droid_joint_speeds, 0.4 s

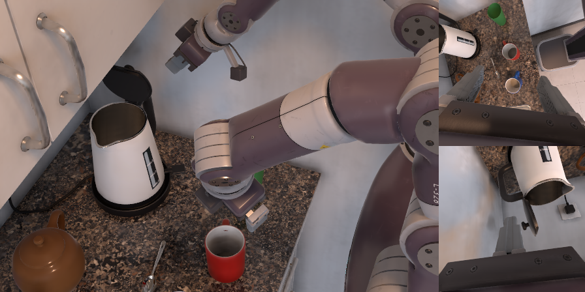R joints 6 25 9 109 0 -4 0, 579 -240 1230, 65 -6 -76, 9 100 -1, 0. L joints -2 -5 5 133 36 44 40, 333 86 1295, 13 -42 -90, -87 39 -31, 94. Torso joints 914. Camera 114 626 2020, 27 -63 -72, -93 -37 -3

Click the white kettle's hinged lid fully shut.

[-0.04, 0.40, -0.08, -0.53, -0.11, 0.21, 0.13, 1.00, 0.00, -0.02, 0.00, 0.02, 0.00, 0.00, -0.01, 0.00, 0.000]
